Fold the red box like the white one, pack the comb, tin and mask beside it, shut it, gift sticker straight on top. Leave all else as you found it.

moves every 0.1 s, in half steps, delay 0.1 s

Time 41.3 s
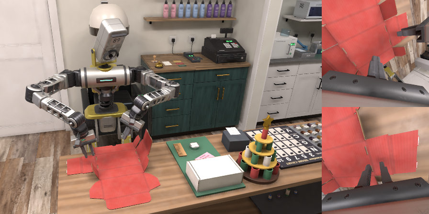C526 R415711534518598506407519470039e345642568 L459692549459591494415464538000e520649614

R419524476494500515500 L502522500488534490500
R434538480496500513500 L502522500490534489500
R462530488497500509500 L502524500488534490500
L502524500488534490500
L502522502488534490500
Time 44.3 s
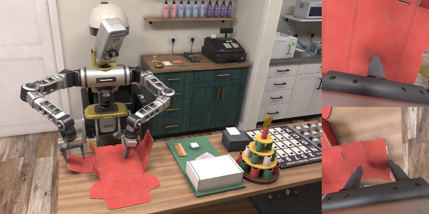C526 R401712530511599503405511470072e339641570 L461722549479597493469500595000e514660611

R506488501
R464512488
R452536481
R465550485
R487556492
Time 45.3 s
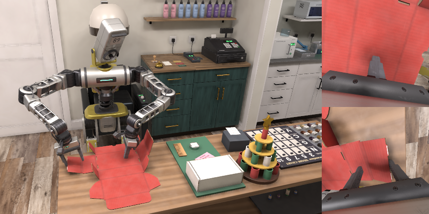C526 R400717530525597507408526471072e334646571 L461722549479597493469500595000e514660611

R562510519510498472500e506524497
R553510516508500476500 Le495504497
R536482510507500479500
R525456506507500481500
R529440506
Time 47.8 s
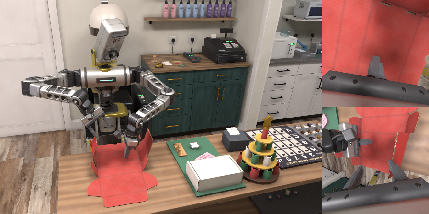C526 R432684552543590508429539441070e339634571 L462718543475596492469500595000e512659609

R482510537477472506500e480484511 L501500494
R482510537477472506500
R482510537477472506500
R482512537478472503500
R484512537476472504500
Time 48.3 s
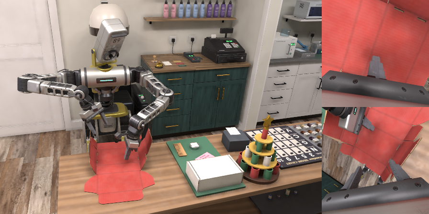C526 R427686562538593498445521419075e335631573 L462718542474596492469500595000e512659609

R487518534476472504500
R491524530477472506500
R496532523477472506500
R501538518477470506500
R506542511476470504500
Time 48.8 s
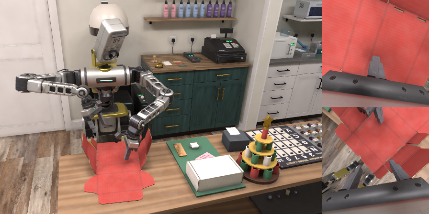C526 R424692570536592487468499405075e333631574 L462718542474596492469500595000e512659609

R509542505476472504500
R512542500474472504500e524508488
R512542500475472506500
R512542500477472506500
R512544502476472504500
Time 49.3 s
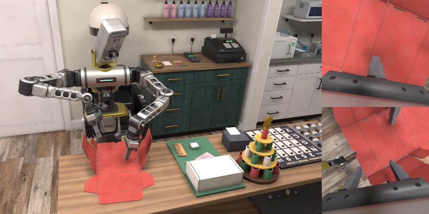C526 R427704572537589475498474404075e340635570 L462718542474596492469500595000e512659609

R512548502478476503500
R515550504482480503500
R508534501490488502500
hold
R500500500
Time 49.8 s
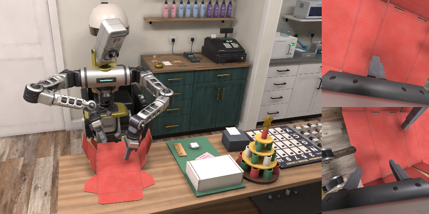C526 R430715572540586469515460410075e344641568 L462718542474596492469500595000e512659609

R500498500500500500500
R500500502 L500502500
R504500515500506500500 L500514500
R509502531500512500500 L500528500
R510504537500514500500 L500534500
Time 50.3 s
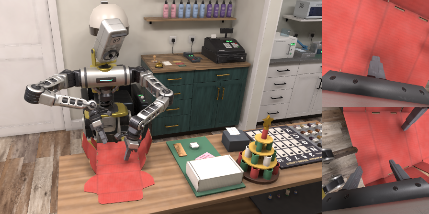C526 R431715575539586467513460409075e345642568 L462720542474596492469500595000e512659609

R510506535500514500500 L500532500
R514520512500510500500e535516492 L500532500500500500500
R518536487e528516496
R518542475
R516538475
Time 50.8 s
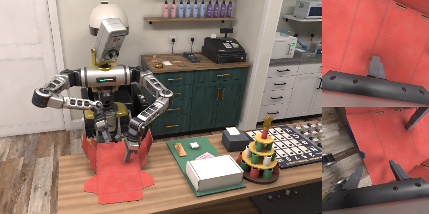C526 R434720579536586464505459409075e355646566 L462722542474596491469501595000e511661609

R511524478
R507506481
R503480483
R503458483
R504450477506504501500
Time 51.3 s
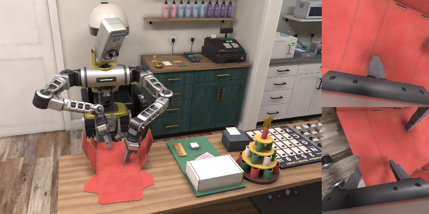C526 R436721574536586464506460409076e356648566 L462722542474596491469500595000e511661609

R507454470514510500500
R513466466522516499500
R514478463526522498500
R514488463530524499500
R515494467533522503500
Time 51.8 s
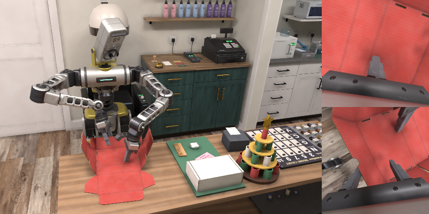C526 R438713569532592477495477403076e353641566 L462722541474596491469501595000e511661609

R515500467533522505500
R513502470531522505500
R511508470532522507500
R510514472530522509500
R507532481522528509500e528512498
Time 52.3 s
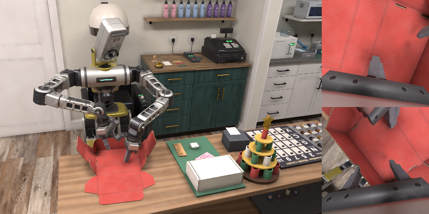C526 R441713562523597503476508403076e358644565 L462722541474596490469501595000e511661609

R507546491511532506500 Le498510500
R503544495503524506500
R501538496
R500536500
R499532504500502500500 L500532502
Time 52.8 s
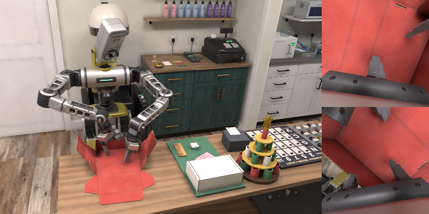C526 R441721562520598504461511409075e361647565 L462722541474596490469501595000e511660609

R500534498502498500500 L504532497504496499500
R500534488506494501500 L507532491504492499500
R502532475508490501500 L513532482502490500500
R504532463508488499500 L518532475502488500500
R504534461508486497500 L518532475502486500500
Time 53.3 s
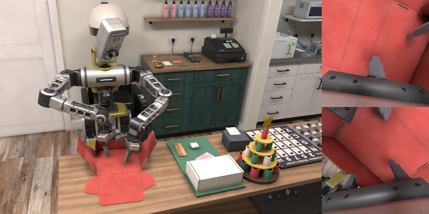C526 R441721560519598502465509407074e362647565 L463722540474596489464501593000e511661608

R503532465508488497500 L515532477502488500500
R502532475
L507526491502498498500
L512494496505500491500
R501532494 L516456499508500485540
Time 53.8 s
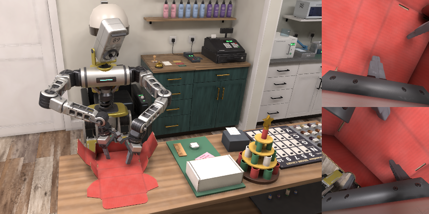C526 R442721555519598503470509405074e363648565 L466721537477597490458500591000e509660607

L521418495508500485540
L527412490508502485540e486440488
R500532500508498499500 L542428473509502482539
L561450460509500482500
L576480470507500483500
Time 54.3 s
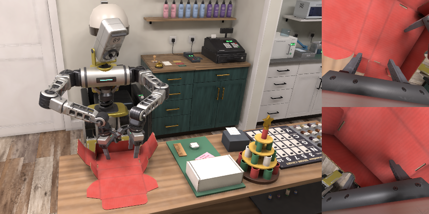C526 R442721555519598503470509405075e364648565 L476701533493600497459500591072e502647602

L581502487508502485500
L554508496505502491500
L519506495501500496500
hold
hold
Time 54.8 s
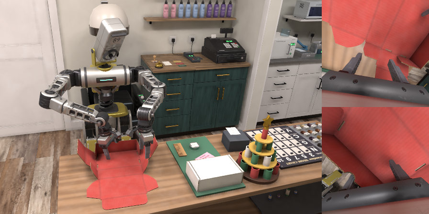C526 R442721555519598503470508405075e364648565 L487701532500600500460500591072e501646602

hold
hold
L501506496
L503508493
L503508491
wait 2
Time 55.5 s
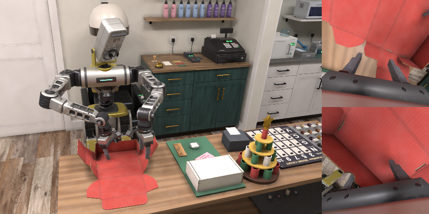C526 R442721555519598503470508405075e364648565 L487701531500600500459500591072e500647601

hold
L501522492502504500500
L500538486502508500500
L497546482500508500500
L499544484500508500500
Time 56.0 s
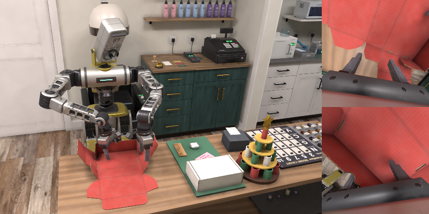C526 R442721555519598503470508405075e364648565 L487705530500600500462500593072e497649600

L500542488
L501538494
L501536496
L502534498
L499522504
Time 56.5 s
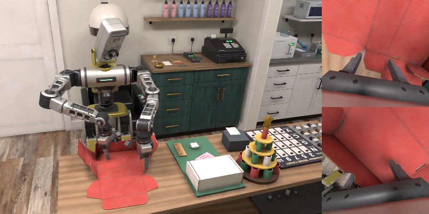C526 R442721555519598503470508405075e364648565 L486715528500600500465500594072e493654599

L496508515
L495490521e547484515
L494480527
L491476532
L489476534504502501500
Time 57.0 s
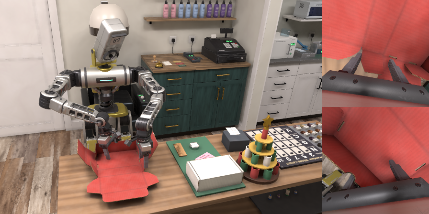C526 R442721555519598503471508405074e363648565 L486714532501600498465502594074e502652602

R500532498 L486480537504504501500
L484488539505506503500
L484494541507510503500
L485500543508514501500
L483510545508516501500
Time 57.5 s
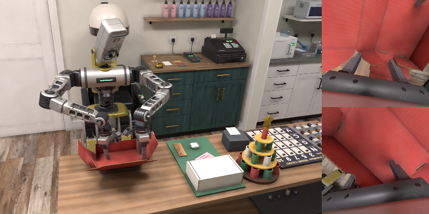C526 R442721555519598503471508405075e363648565 L482707541501600497471503596073e513648608

L485518545507514503500
L487528545509510503500
L488534540509506503491e516508512
L490534526e507504505
L493532509e495506495
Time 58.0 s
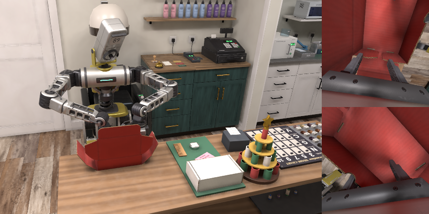C526 R442721555519598503471508405075e364648565 L479707551501600496479504598063e518648613

L491534507e493512495
L489536506e491516491
L486538504e491516493
L485538504e488516490
L485540504e491520493
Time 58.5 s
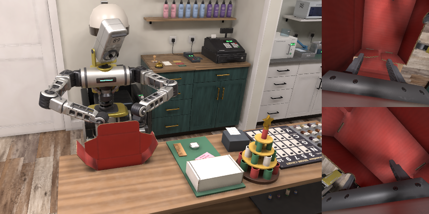C526 R442721555519598503471508405075e363648565 L479707551501600496478504598062e518647612

hold
hold
hold
hold
hold
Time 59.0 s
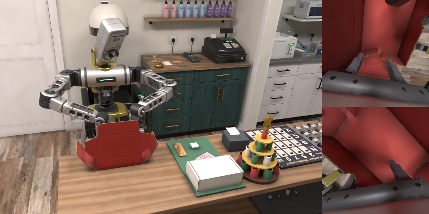C526 R442721555519598503471508405075e363648565 L477707551501600496478504598063e517648611

R500490498
R500448498508502499500
R502412498508514499500
R500402498507528503460e495442505
R497402494507534505460
